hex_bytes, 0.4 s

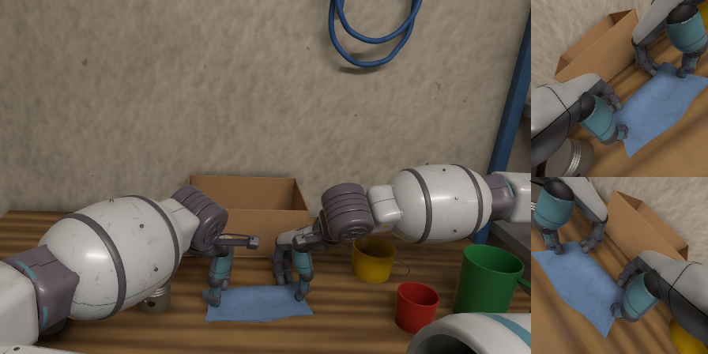R 94 546 792, 1 100 0, -49 1 87, 42, tips 21 29 152, 30 90 154, 6 93 154. L -62 546 759, 0 100 -1, -8 -1 -100, 39, tips 22 -31 152, 29 -88 154, 6 -92 154. Camera 1447, 2 35 93, 100 -7 0

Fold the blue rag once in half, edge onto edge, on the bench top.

7FF7EB800800800800BB580081E8008007E08028007E17FE80081E802800800800C1E8027D580180182280280082E801
